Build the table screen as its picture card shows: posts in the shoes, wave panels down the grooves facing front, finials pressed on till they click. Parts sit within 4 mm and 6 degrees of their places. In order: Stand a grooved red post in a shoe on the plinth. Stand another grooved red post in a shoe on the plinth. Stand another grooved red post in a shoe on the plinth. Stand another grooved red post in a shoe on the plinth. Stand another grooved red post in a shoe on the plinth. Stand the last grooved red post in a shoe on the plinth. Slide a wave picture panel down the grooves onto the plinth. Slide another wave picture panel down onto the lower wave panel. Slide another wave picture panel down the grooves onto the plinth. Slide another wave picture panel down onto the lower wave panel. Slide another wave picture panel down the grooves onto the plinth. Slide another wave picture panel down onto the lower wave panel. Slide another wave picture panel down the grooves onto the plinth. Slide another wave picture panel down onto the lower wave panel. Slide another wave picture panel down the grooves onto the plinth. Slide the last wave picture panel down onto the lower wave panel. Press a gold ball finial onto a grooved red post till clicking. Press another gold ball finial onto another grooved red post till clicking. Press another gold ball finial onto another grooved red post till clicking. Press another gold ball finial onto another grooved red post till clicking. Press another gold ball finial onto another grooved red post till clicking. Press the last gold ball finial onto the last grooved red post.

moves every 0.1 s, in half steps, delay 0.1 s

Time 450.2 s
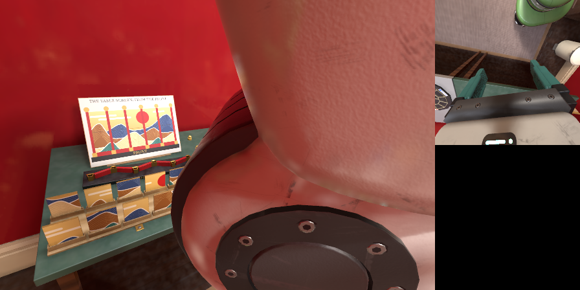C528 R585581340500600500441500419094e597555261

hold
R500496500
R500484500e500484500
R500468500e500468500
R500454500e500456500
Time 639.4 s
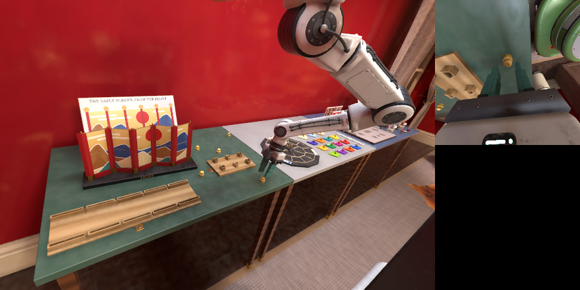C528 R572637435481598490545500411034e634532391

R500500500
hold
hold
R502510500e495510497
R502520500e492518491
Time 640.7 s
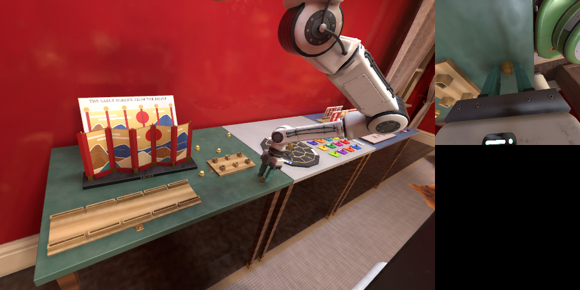C528 R572643435481598491545500411031e632537389

hold
hold
hold
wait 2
R500486500
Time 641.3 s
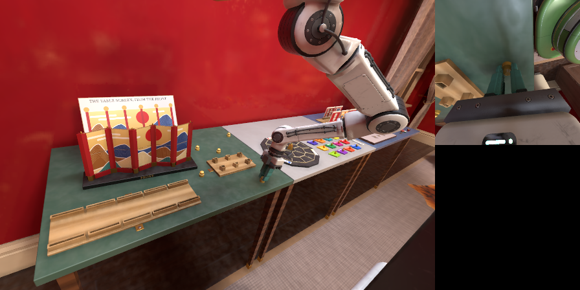C528 R572643435481598491545500411018e632537389

R498466500
R488440502
R470420501
R443420501e505490515
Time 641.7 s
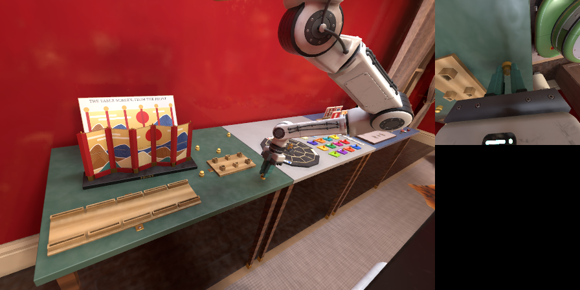C528 R570633436482598491545500411018e634532389

R419434503e489514530
R404444506e477530544
R398448507e469538554
R398450507e461542559
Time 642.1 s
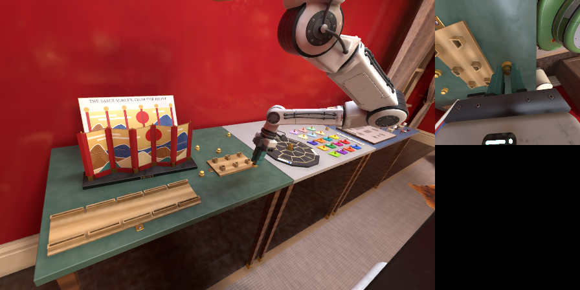C528 R553619437482598491545500411018e630537398

R397452505e454544565
R399452505e447544568
R399450505e437544571
R399450505e429544573
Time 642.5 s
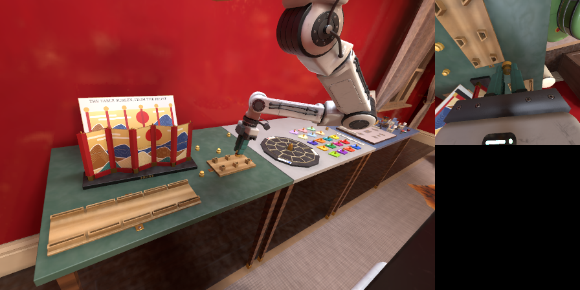C528 R532609438482598490545500411018e619546412

R397450505e419542572
R398450507
R400450507
R400452507
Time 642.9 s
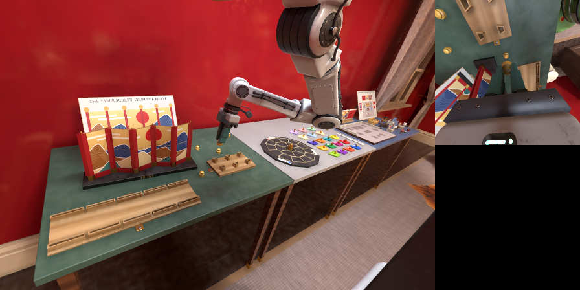C528 R510598439482598490545500411018e601554428

R399450505e402504577
R399450505e403480587
R400450507e400470582
R398450507e402452581
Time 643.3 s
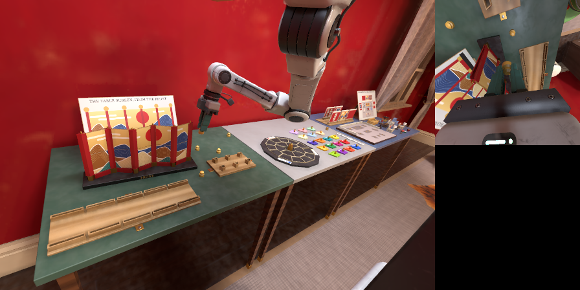C528 R489588441482598490545499411018e579552445

R399452505e402450571
R414456504
R430466504
R456484503
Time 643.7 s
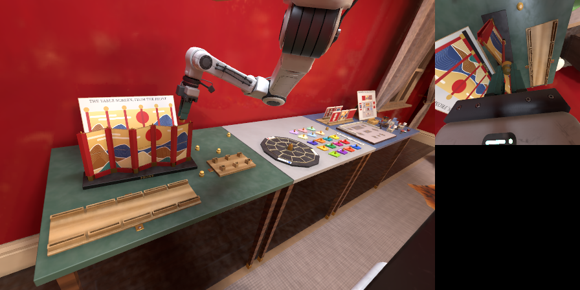C528 R469578442482598490545499411018e560544457

R480502501
R494508501
hold
hold
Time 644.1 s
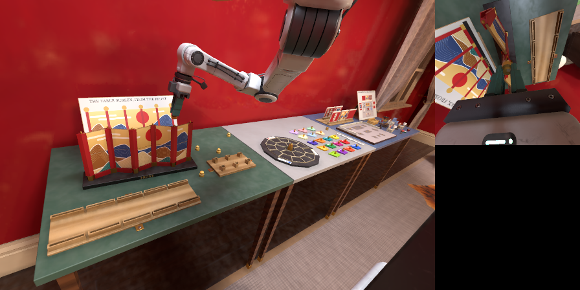C528 R465578442482598490545500411018e558544457

hold
hold
R502510500
R504522499502500500500
R504528499
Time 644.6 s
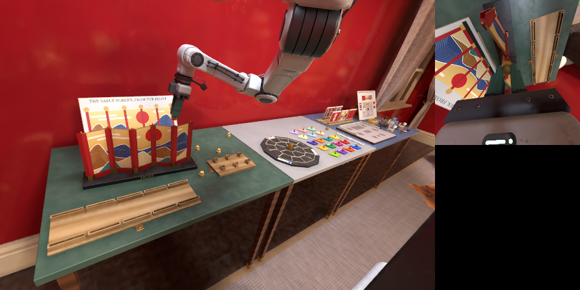C528 R465580442482598491545500411018e558545456

R502524498
R502522500
R500518500
R500520500
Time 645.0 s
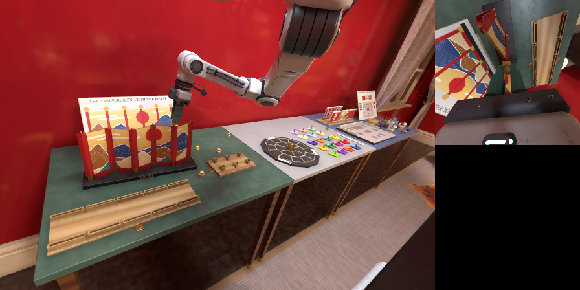C528 R465585442482598491545500411018e559547454

R500520500
R500520500
R502524500
R502522500
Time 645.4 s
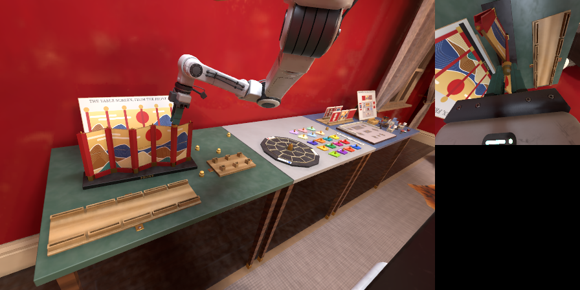C528 R465588442481598491545501411019e560548453

hold
hold
R500506498
R500496498
R498494498
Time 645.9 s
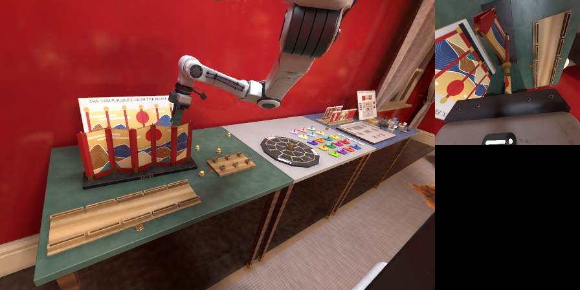C528 R465588442481598491545501411018e560548453

hold
hold
hold
hold
R502500500
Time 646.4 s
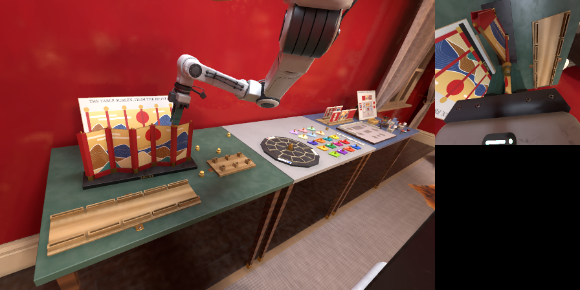C528 R465587442482598491545500411018e559548454

R502502500500500500513
R502502500
hold
hold
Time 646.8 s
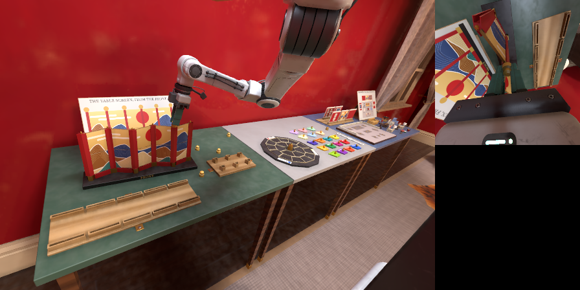C528 R465588442481598491545501411018e560548453

hold
hold
R500498500
R500486500
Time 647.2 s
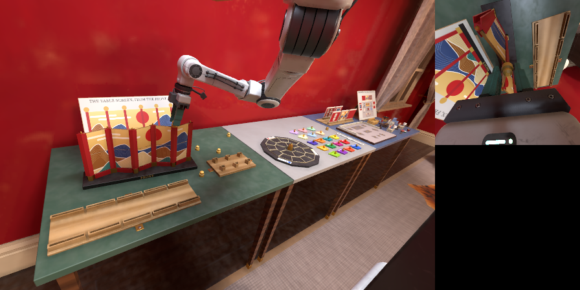C528 R465588442482598491545500411031e560548453

R502470500
R506448501500502500500
R515438504498504500503e507474519
R532456509498512502500
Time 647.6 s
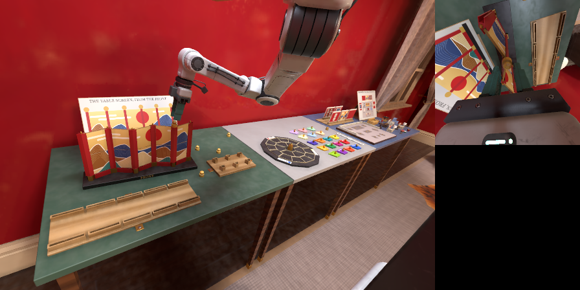C528 R467578442481598491544500410031e560544456

R550486518498518502500
R565516534498526502500
R573532550498532502500
R572540565499536504500
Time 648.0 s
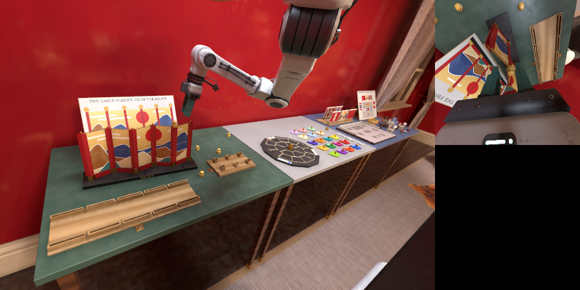C528 R479580449478597494527500404034e574548450

R563542575501536504500
R556542580500536502500e555512462
R551542585500534502500
R549542589501534504500
